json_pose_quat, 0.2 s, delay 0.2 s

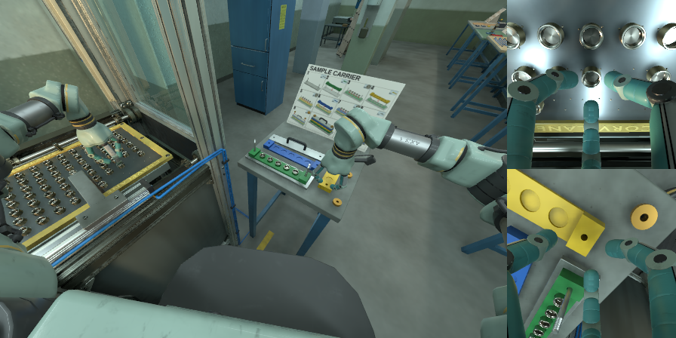R 519 -199 62, 12 -7 -99, -87 47 -13, 48, tips 0 -47 147, 21 12 147, -21 12 147. L 499 609 80, 0 -1 -100, 100 2 0, 32, tips 0 24 147, 21 -12 147, -20 -12 146. Base. Head 8 47. Camera 105 13 532, 67 9 -73, 14 -99 0
{"right": {"position": [0.519, -0.199, 0.062], "rotation": [0.033, -0.511, 0.857, -0.059], "gripper": 0.048, "thumb": [0.000, -0.047, 0.147], "index": [0.021, 0.012, 0.147], "middle": [-0.021, 0.012, 0.147]}, "left": {"position": [0.499, 0.609, 0.080], "rotation": [0.003, 0.699, 0.715, -0.001], "gripper": 0.032, "thumb": [0.000, 0.024, 0.147], "index": [0.021, -0.012, 0.147], "middle": [-0.020, -0.012, 0.146]}, "base": [0.000, 0.000, 0.000], "head": [0.140, 0.821]}

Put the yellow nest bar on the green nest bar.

{"right": {"position": [0.519, -0.199, 0.057], "index": [0.022, 0.012, 0.146], "middle": [-0.022, 0.013, 0.147]}, "left": {"position": [0.499, 0.607, 0.080]}, "head": [0.138, 0.821]}
